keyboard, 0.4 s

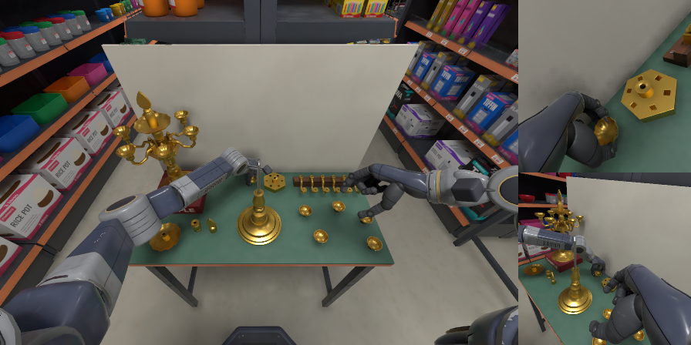R 212 382 270, -53 85 -6, -40 -18 90, 32, tips 15 14 124, 15 79 125, 6 44 74, -10 40 66, -21 39 59. L -35 644 558, 0 100 0, -26 0 -97, 29, tips 15 -24 124, 24 -68 125, 6 -68 124, -10 -40 60, -21 -40 55. Base. Head 0 47. Camera 672, 0 73 68, 100 0 0

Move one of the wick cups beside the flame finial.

L> a1 r17 s1 x1 thumb -1 7 2 index 0 -4 2 middle 0 -2 1 ring 0 0 -1 little 0 -1 -2
